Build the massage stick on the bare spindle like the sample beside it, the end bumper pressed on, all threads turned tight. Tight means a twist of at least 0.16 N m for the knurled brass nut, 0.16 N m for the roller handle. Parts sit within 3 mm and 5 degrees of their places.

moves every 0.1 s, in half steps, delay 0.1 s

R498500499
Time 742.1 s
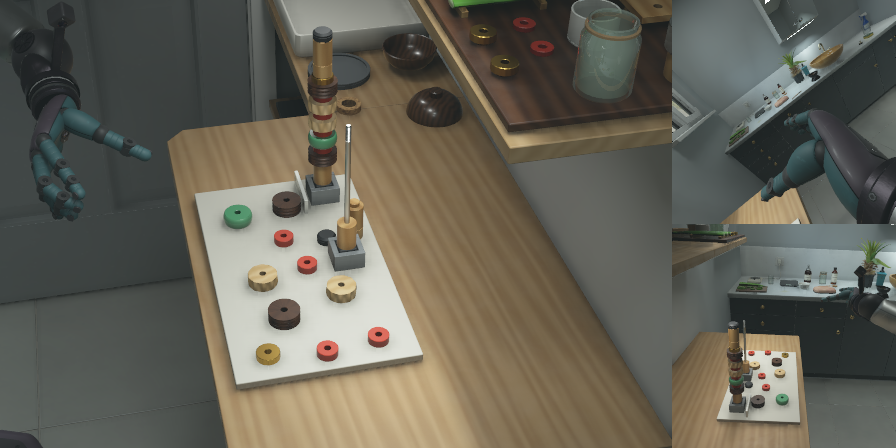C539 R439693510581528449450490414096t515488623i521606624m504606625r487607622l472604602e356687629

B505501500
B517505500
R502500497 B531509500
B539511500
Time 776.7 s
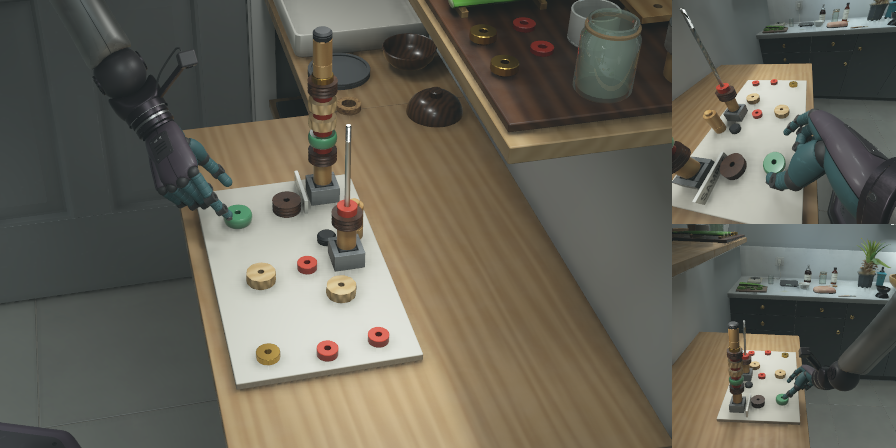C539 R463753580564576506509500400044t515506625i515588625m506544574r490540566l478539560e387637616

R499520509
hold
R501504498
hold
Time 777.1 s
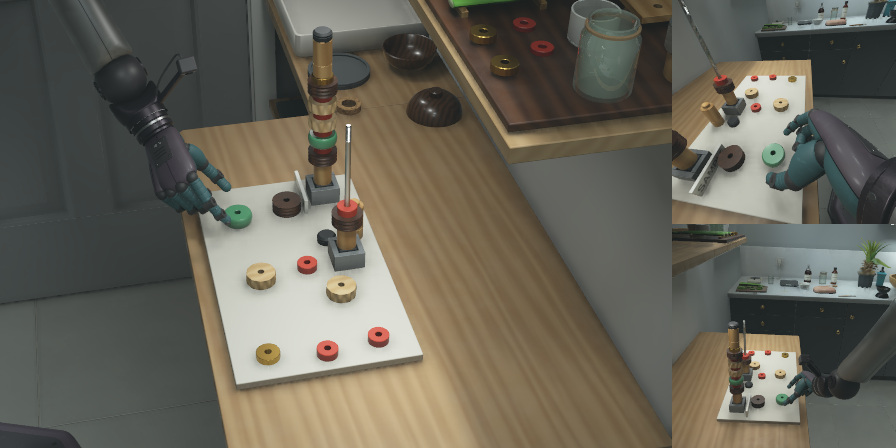C539 R462757582564576505508500400044t515506625i515588625m506544574r490540566l478539560e388640618

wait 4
R500498500
hold
hold
hold
R508514498t500504500i500495500
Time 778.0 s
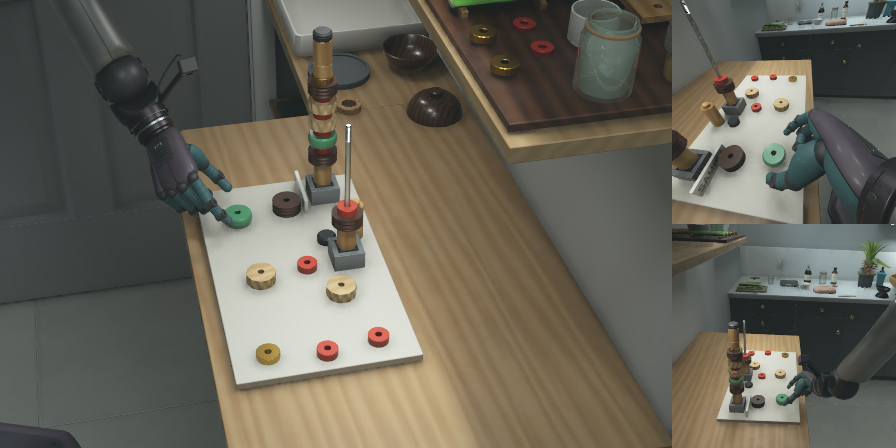C539 R463757582564577505508500400044t515506625i515588625m506544574r490540566l478539560e388640617

R518528498
R521534497i500495500
R517528500t500503500i500495500
R508518498t500503500i500495500
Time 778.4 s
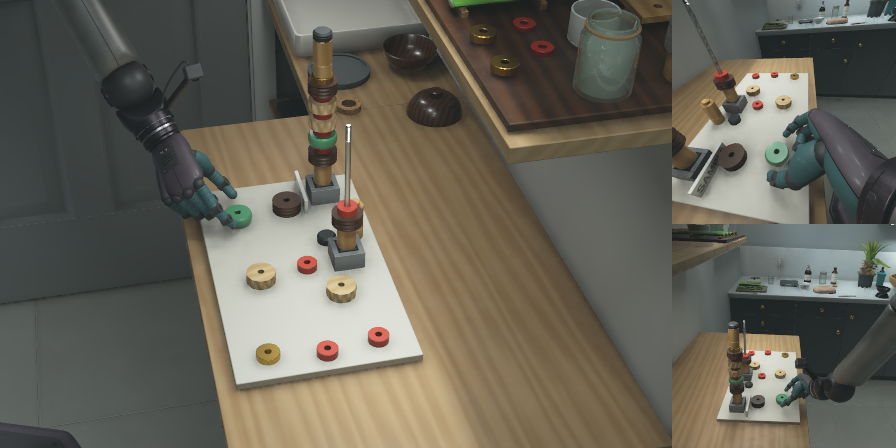C539 R465761582564576505508500400038t515510625i515582625m506544574r490540566l478539560e391645619

Rt500503500i500495500
Rt500503500i500495500
Rt500504500i500495500
Rt500504500i500495500
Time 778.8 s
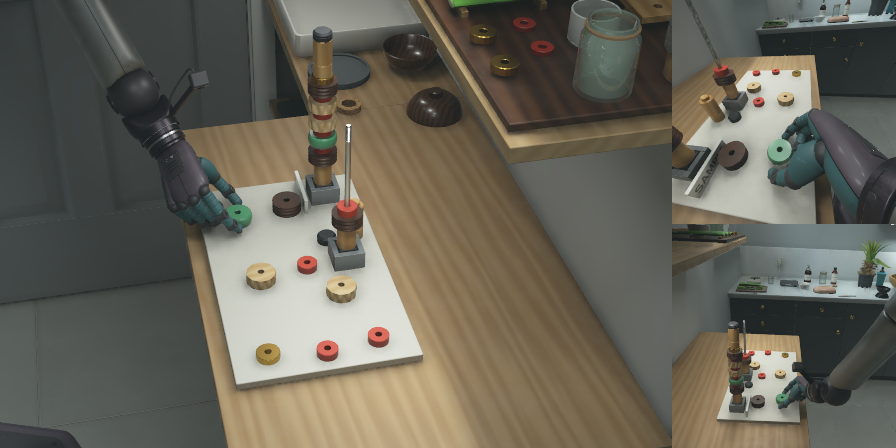C539 R466763582564576505508500400031t515514625i515575625m506544574r490540566l478539560e392646619

Rt500504500i500495500
Rt500504500i500495500
Rt500505500i500498500
Rt500506499i500494499
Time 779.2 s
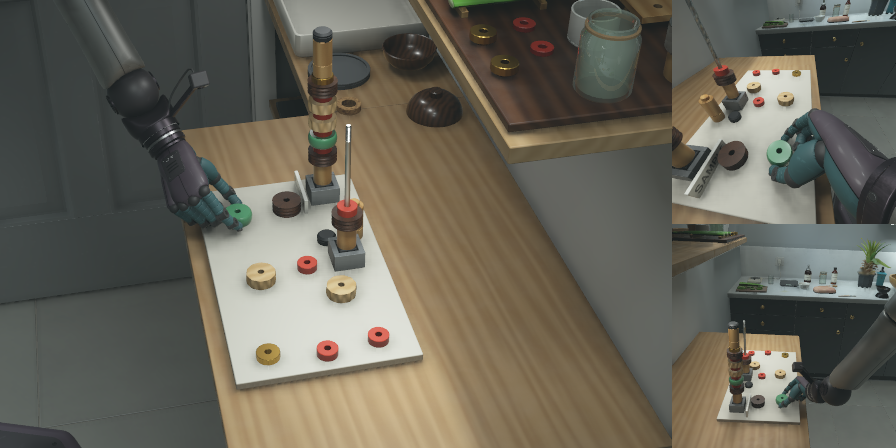C539 R466763582564576505508500400025t515517625i515571626m506544574r490540566l478539560e392646619

R498496499t501513498i501487497m500500497r500500497l501500497
R499488497t501518496i502481495
R501476496m500500497r500500497
R504454491500498500500t502520496i503480495m500500497r500500497l501501497e491462484
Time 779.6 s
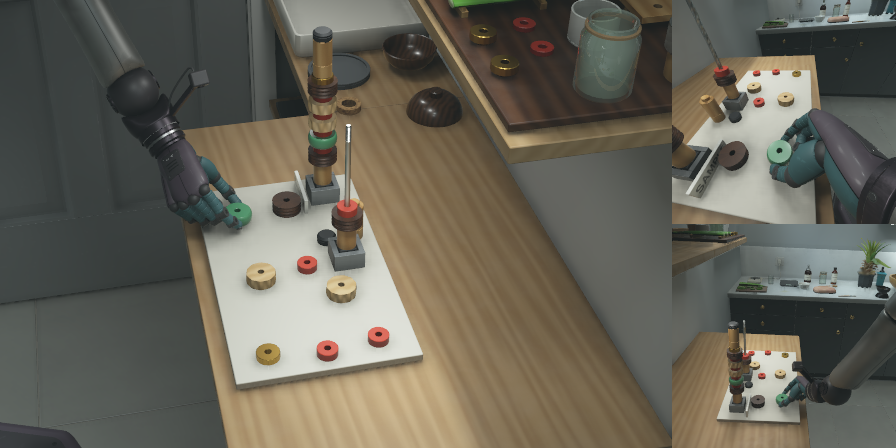C539 R466761582564577505508500400023t515519624i515570625m506544571r490540563l479539557e392645618

R510434485t502519496m500500497e490444476
R518412474500496500500m500500497r500500497l500500498e489428463
R526396462500494500500m500500497r500501497l500500498e491416450
R535388449500494500500e493410439
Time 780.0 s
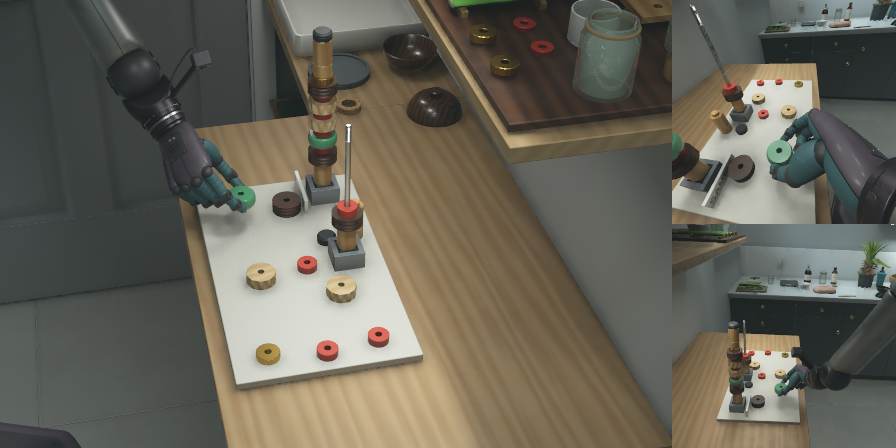C539 R469749579564577507510500401023t515519624i516570626m506544567r490540559l479540554e390634613

R542384439500492500500m500500497r500501498l500501498
R548384433500492500500
R551386433501492498500
R552394434501492498500m500501498r499501499l500501499
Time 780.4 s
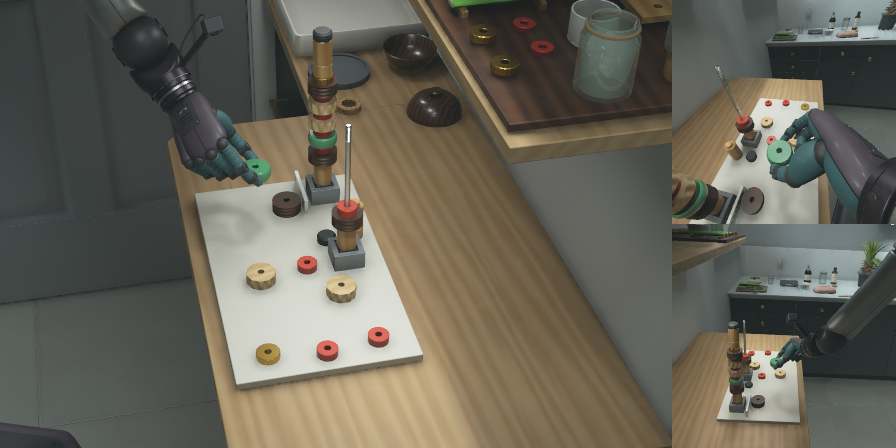C539 R477730569563577510515500401023t515519624i516570626m506544564r490541557l478541552e390619601

R552402438501492498500e496440427
R549410442498492499500e497450433
R548418451r500502499e497458437
R546426457498494499500
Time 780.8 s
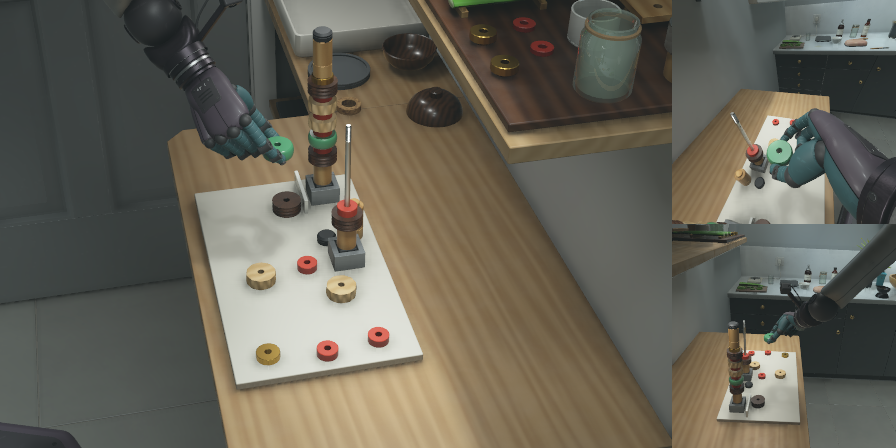C539 R486715560563577512519500402023t515519624i516570626m506545563r490542556l478542551e389610589

R545436463
R542446470
R539454478501498498500
R536464486501498498500
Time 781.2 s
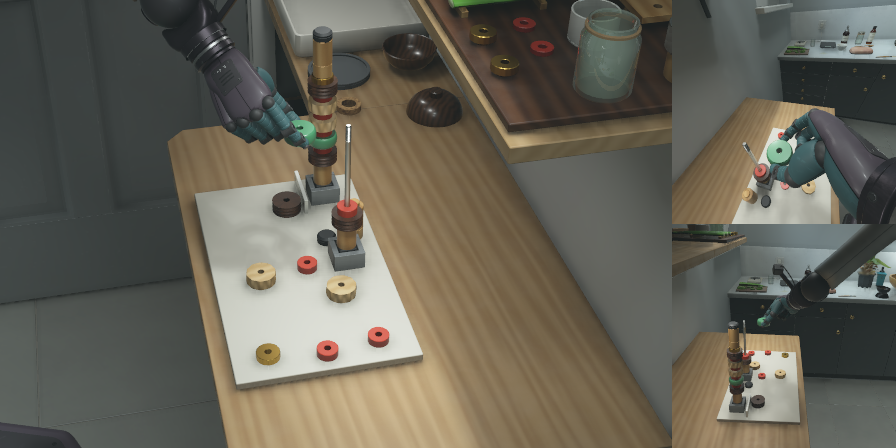C539 R493706555563577513521500402023t515519624i516570626m506545563r490543556l478542551e390606580

R530472491
R525480495
R517488500
R510494500
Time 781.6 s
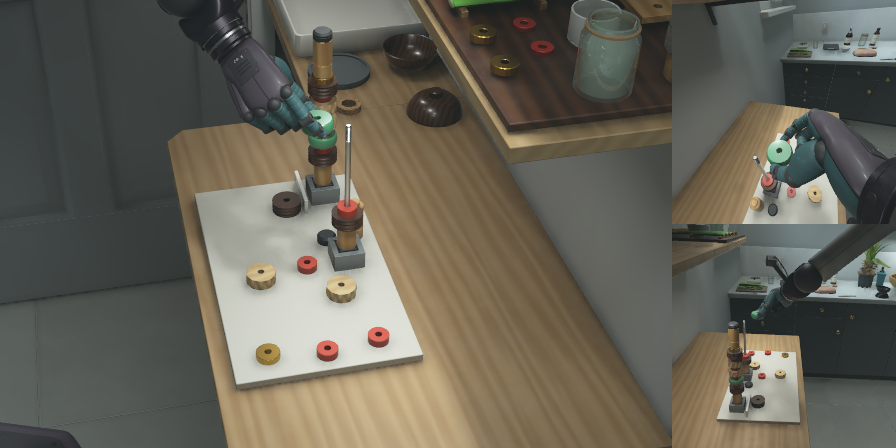C539 R498702554563576514522500402023t515519624i516570626m506545563r490543556l478542551e392606578

hold
hold
hold
Rt503519496
hold
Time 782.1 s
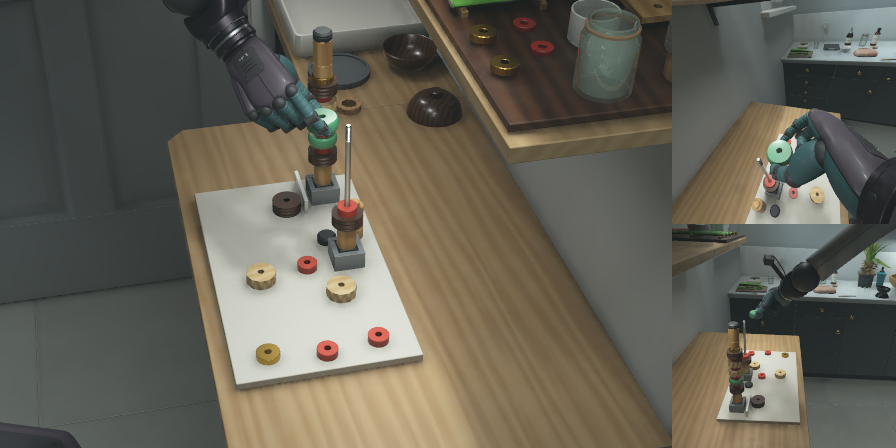C539 R499702554563576514522500402023t515519624i516570626m506545563r490543556l478542551e392606577

hold
R512498508
R528498516
R537498523
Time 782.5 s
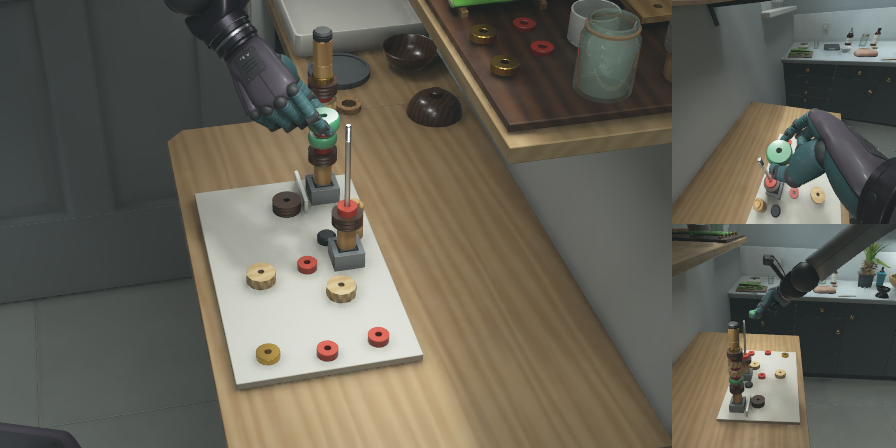C539 R501702555563576514522500402023t516519624i516570626m506545563r490543556l478542551e393606578

R537500523
R530500520
R520502514
R512506508
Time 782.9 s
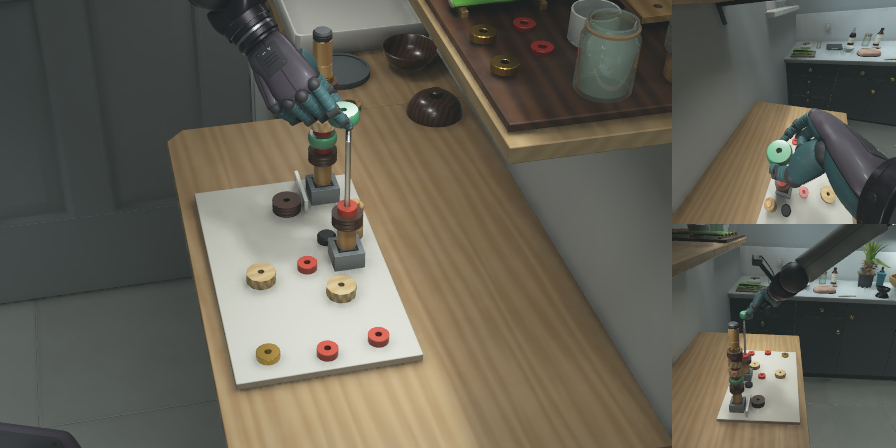C539 R506702559563576514521500402023t516519624i516570626m506545563r490543556l478542551e397609578

R505506503
R500508500
R498508499
R497508498
